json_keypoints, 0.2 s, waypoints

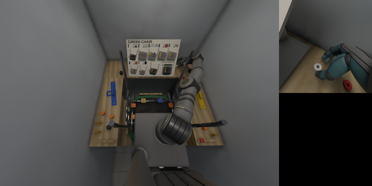R 677 -222 174, 7 31 -95, 99 -12 3, 34, tips 13 16 104, 20 63 105, 6 62 105. Base. Head 0 62. Camera 5 158 841, 47 0 -88, 0 -100 0
{"arm": {"points": [669.0, -259.3, 287.3, 650.3, -218.5, 172.7, 704.0, -224.9, 174.5], "thumb": [12.7, 15.8, 104.4], "index": [19.9, 62.6, 105.1], "middle": [5.6, 62.4, 105.0]}, "base": [0.0, 0.0, 0.000], "head": [-0.002, 1.082]}

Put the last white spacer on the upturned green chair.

{"arm": {"points": [669.1, -252.9, 267.4, 654.8, -213.1, 152.9, 699.5, -218.3, 154.3], "thumb": [12.7, 20.8, 104.4], "index": [19.9, 58.6, 105.0], "middle": [5.6, 57.4, 105.0]}, "head": [-0.006, 1.082]}
